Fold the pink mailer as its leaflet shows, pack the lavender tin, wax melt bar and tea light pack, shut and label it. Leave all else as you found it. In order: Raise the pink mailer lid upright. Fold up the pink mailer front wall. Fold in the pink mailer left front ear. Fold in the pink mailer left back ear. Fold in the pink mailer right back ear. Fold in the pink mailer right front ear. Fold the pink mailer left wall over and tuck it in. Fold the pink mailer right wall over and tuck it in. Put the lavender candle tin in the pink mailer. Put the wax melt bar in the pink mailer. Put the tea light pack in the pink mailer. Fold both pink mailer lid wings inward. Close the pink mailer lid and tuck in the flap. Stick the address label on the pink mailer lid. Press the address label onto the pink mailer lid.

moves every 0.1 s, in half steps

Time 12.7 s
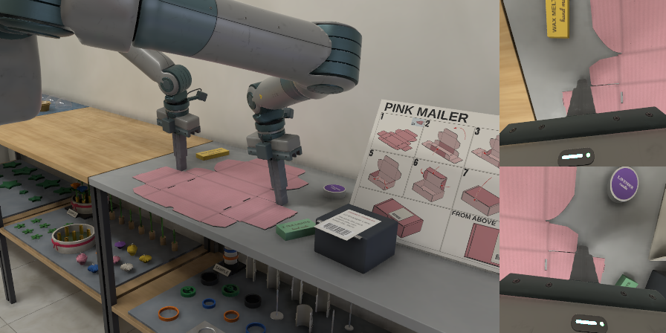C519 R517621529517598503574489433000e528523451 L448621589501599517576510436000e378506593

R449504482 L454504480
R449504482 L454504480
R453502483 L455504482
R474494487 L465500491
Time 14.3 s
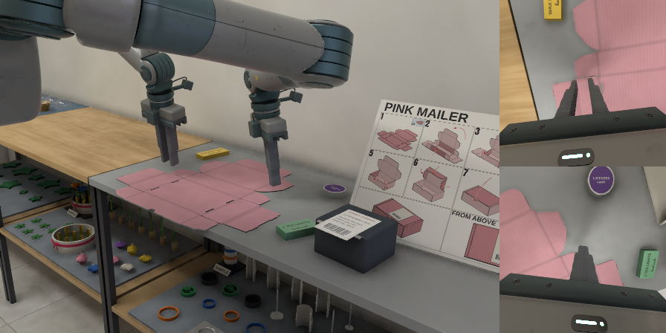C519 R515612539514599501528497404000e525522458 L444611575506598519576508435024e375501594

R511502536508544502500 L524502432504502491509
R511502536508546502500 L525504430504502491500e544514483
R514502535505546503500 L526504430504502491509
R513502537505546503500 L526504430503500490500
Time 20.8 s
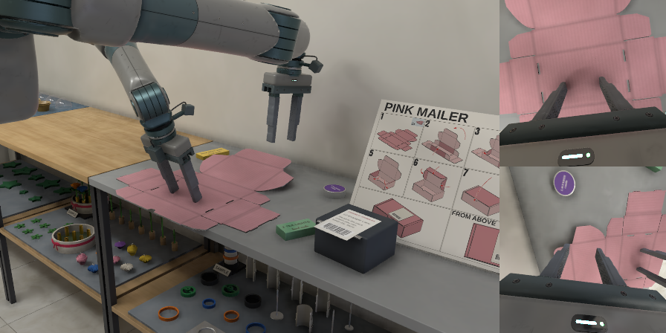C519 R519592566492599494421490440060e507517487 L458620538523594527575500434075e398518581

hold
R502502501
hold
hold
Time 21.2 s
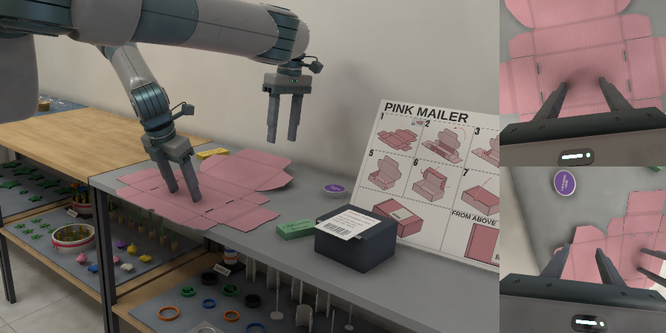C519 R519592566492599494421490440060e506517487 L458620538523594527575500434075e398518581

R495546497
R489590493500500500518
R484620490
R485616488500498500528
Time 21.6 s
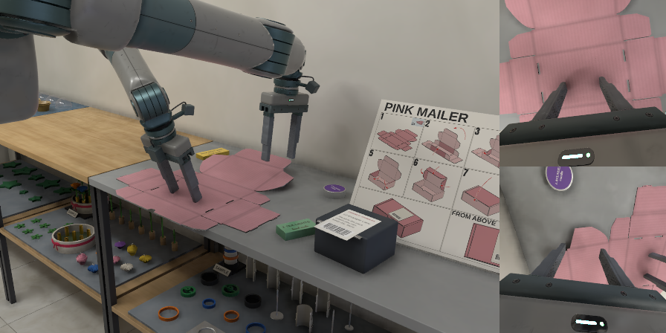C519 R517607565492599494421490440090e504523487 L458620538523594527575500434075e398518581

R482594481
R479562476
R480496474497500503500
R479436470494496507500
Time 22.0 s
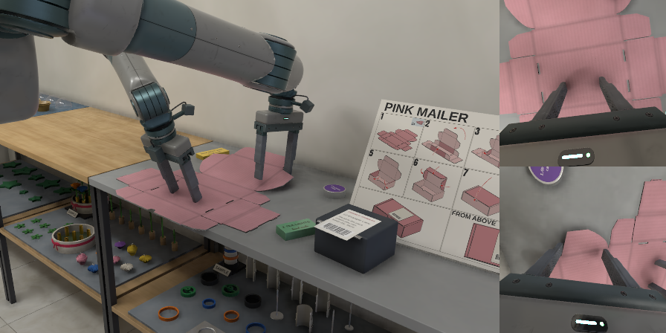C519 R514614562491599494421489439091e505530484 L458620538523594527575500434075e398518581

R474402458490488516500
R469398446488480522485
R466414441490476530500
R462442447495476536470
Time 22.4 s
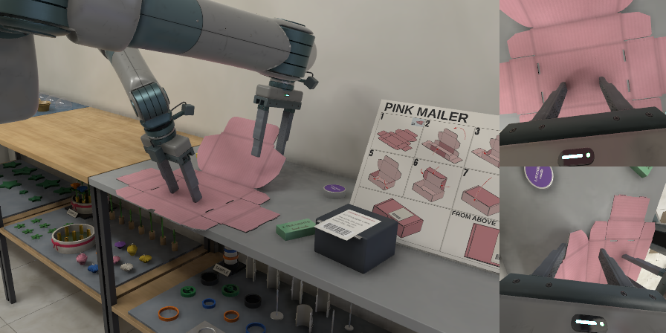C519 R509599554483598488429479433077e512523478 L458620538523594527575500434075e398518581

R465486466504486538500
R466526489515496537484
R466554505523506537500
R464566511526512536492
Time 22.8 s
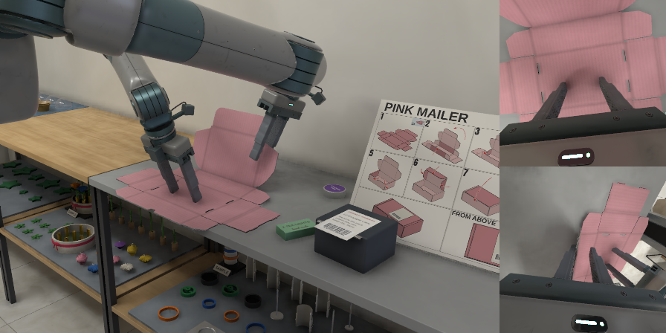C519 R503601551460591496438469428024e515529472 L458620538523594527575500434075e398518581

R461572515528514534500
R459570514527514532496
R476552514519510522500
R490530514510504511480
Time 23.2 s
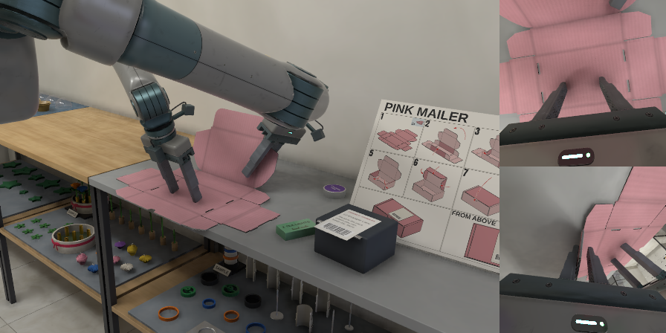C519 R498612554446583512438470428008e514541464 L458620538523594527575500434075e398518581

R501512513
hold
hold
hold
hold
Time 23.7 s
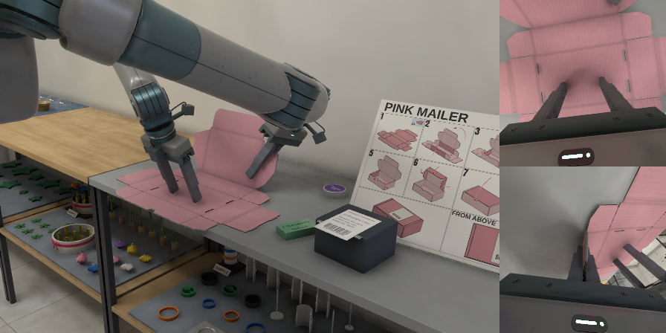C519 R498613554445583512438469428003e513542466 L458620538523594527575500434075e398518581

R487484493507500496500
R480466482513500491500
R472454472518500486500
R464452464518500488500
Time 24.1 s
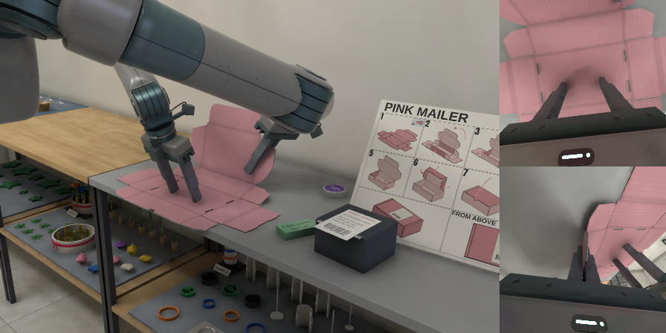C519 R497608553452585519435480426003e519541456 L458620538523594526575500434075e398518581

R458458456515498489500
R453468451513498491500
R450482448512498493500
R446494445512498493500
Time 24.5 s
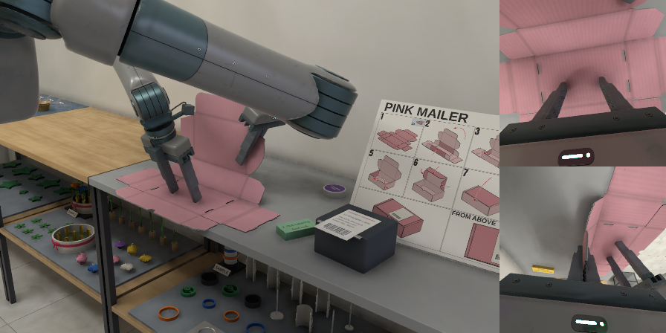C519 R491600547461587530434496425003e525539442 L458620538523594527575500434075e398518581

R447508443510498494500
R447522443507498498500
R448534447504498499500
R453546451504498501500
